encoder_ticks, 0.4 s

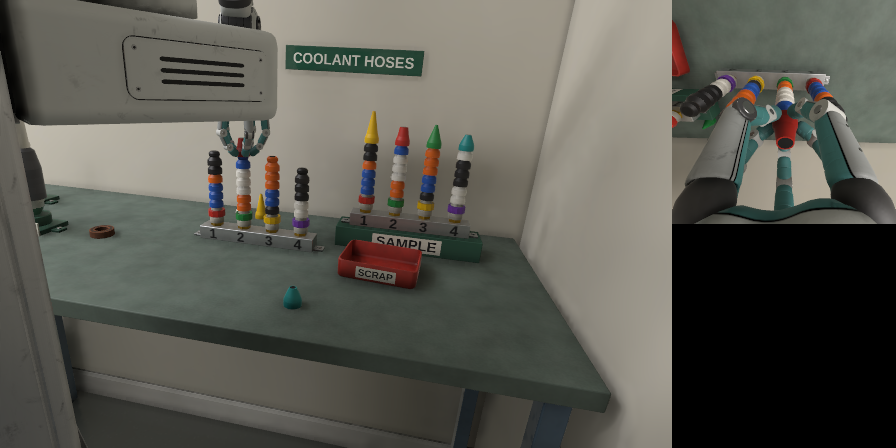R joints -45 35 111 0 34 -26, 415 349 1080, 0 0 -100, 32 95 0, 26, tips 0 -19 145, 20 -6 147, 13 18 146, -13 18 146, -19 -6 147. Torso joints 911. Base. Camera -85 -428 1231, 68 65 -33, 70 -71 6
1541,2447,3306,2043,2437,1748,26,0,-19,145,20,-6,147,13,18,146,-13,18,146,-19,-6,147,911,0,0,2048

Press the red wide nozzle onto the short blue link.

1541,2473,3301,2042,2417,1748,12,0,0,133,-11,5,124,-6,-8,125,6,-8,125,12,6,124,911,0,0,2048
